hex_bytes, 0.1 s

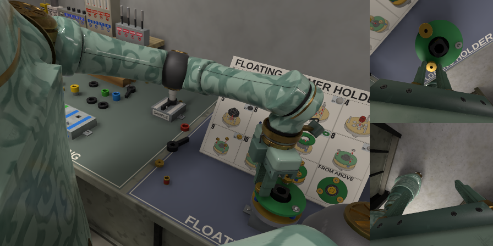R 140 302 -193, 0 100 0, 19 0 -98, 110. L 197 409 399, 0 100 0, 12 0 -99, 24. Base. Camera 526, 5 55 83, 100 -8 0

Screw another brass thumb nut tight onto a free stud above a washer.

8008008008008008000007FD7FD801814801AA1FEE800800800
